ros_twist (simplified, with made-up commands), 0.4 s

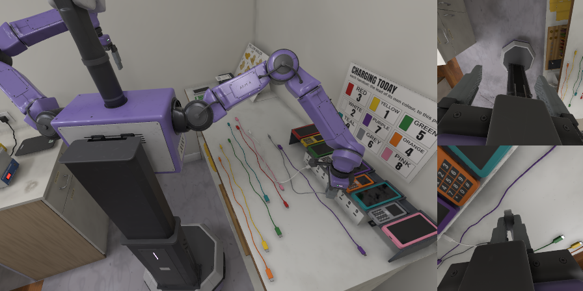R -38 -702 118, 0 0 -100, -96 27 0, 15. L 388 173 488, 0 0 -100, 0 -100 0, 94. Base. Camera -519 -354 828, 73 7 -67, 2 -100 -9

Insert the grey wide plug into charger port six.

right_twist: {linear: {x: 0.073, y: -0.022, z: -0.035}, angular: {x: 0.01, y: 0.00, z: 0.69}}
right_gripper: {position: 0.000}
left_twist: {linear: {x: 0.000, y: 0.000, z: 0.000}, angular: {x: 0.00, y: 0.00, z: 0.00}}
left_gripper: {position: 0.094}
cmd_vel: {linear: {x: 0.000, y: 0.000}, angular: {z: 0.000}}
